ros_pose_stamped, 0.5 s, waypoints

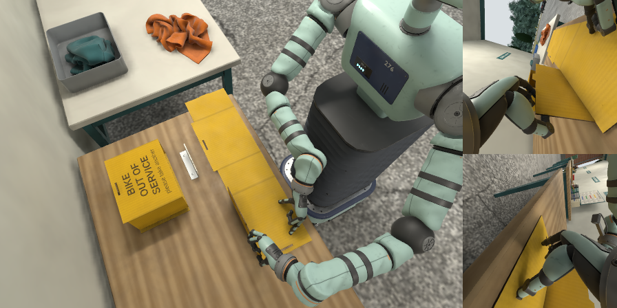R 469 187 10, 53 -13 -84, 25 97 1, 63, tips 11 -12 102, 14 90 104, 5 37 63. L 618 233 88, 46 -28 -84, 1 95 -31, 22, tips 12 -15 90, 14 -62 91, 5 -37 63. Base. Camera 695 335 924, -17 -42 -89, -89 46 -5
right_pose: {position: {x: 0.4693, y: 0.1872, z: 0.0103}, orientation: {x: 0.124, y: 0.951, z: -0.030, w: 0.282}}
right_gripper: {position: 0.0632}
right_thumb: {thumb_x: 0.0113, thumb_y: -0.0125, thumb_z: 0.1023}
right_index: {index_x: 0.0136, index_y: 0.0899, index_z: 0.1035}
right_middle: {middle_x: 0.0054, middle_y: 0.0368, middle_z: 0.0625}
left_pose: {position: {x: 0.6178, y: 0.2330, z: 0.0877}, orientation: {x: -0.033, y: 0.959, z: -0.154, w: 0.234}}
left_gripper: {position: 0.0220}
left_thumb: {thumb_x: 0.0125, thumb_y: -0.0148, thumb_z: 0.0902}
left_index: {index_x: 0.0137, index_y: -0.0622, index_z: 0.0910}
left_middle: {middle_x: 0.0048, middle_y: -0.0367, middle_z: 0.0627}
base: {forward: 0.0000, left: 0.0000, turn_left: 0.000}

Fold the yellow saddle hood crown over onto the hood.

right_pose: {position: {x: 0.4706, y: 0.1860, z: 0.0061}, orientation: {x: 0.123, y: 0.951, z: -0.027, w: 0.282}}
right_gripper: {position: 0.0475}
right_thumb: {thumb_x: 0.0176, thumb_y: -0.0074, thumb_z: 0.1045}
right_index: {index_x: 0.0149, index_y: 0.0894, index_z: 0.1038}
right_middle: {middle_x: 0.0056, middle_y: 0.0366, middle_z: 0.0625}
left_pose: {position: {x: 0.5455, y: 0.2345, z: 0.0596}, orientation: {x: -0.012, y: 0.974, z: -0.159, w: 0.160}}
left_gripper: {position: 0.0203}
left_thumb: {thumb_x: 0.0138, thumb_y: -0.0164, thumb_z: 0.0885}
left_index: {index_x: 0.0141, index_y: -0.0623, index_z: 0.0909}
left_middle: {middle_x: 0.0053, middle_y: -0.0367, middle_z: 0.0625}
